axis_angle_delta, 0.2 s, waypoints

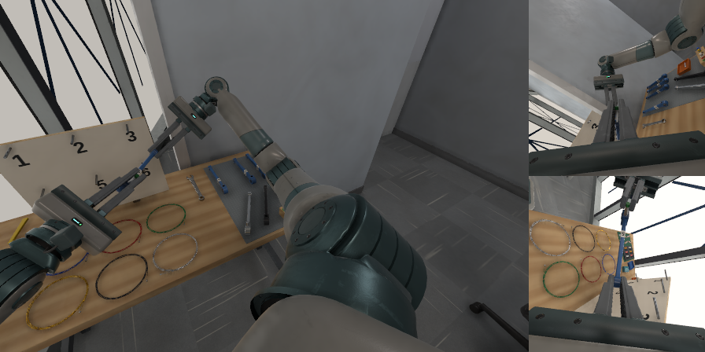R 637 -444 254, 37 79 -49, 59 21 78, 13. L 536 -309 295, 16 -99 -4, -67 -8 -74, 8. Camera 95 -79 626, 35 -69 -63, -89 -45 0

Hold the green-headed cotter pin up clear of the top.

right position: 0.0 0.0 0.1; rotation: 0.76 0.05 -0.65 0.4; gripper: 0.3
left position: -1.1 -0.8 1.1; rotation: 0.62 0.27 0.74 1.3; gripper: 0.0
